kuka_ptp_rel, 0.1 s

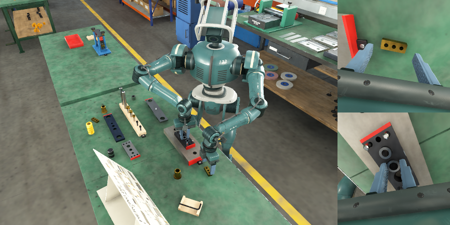R joints 98 26 -111 102 -87 71 45, 429 -76 64, 0 0 -100, 50 -86 0, 24. L joints 78 12 -83 54 78 -87 -12, 589 88 49, 0 0 -100, 81 59 0, 78. Torso joints 382. Base. Camera 1486 212 1067, -75 -27 -61, -31 95 -4

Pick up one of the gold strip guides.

R: GRIP(0.5)
L: PTP_REL {A1 -0.43, A2 -0.17, A3 -0.08, A4 -0.40, A5 -0.24, A6 0.44, A7 -0.20}
